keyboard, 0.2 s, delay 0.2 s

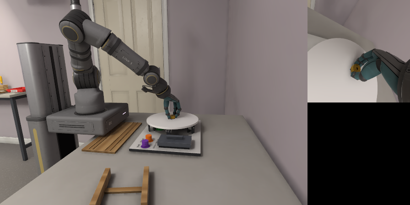R 70 248 817, 0 100 0, 83 0 56, 20, tips 12 23 104, 20 55 105, 5 56 106. Base. Camera 319, -1 22 98, 100 5 0

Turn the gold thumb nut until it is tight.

> d1 r1 s1 e7 z2 thumb -1 -5 1 index 1 4 1 middle 0 5 1
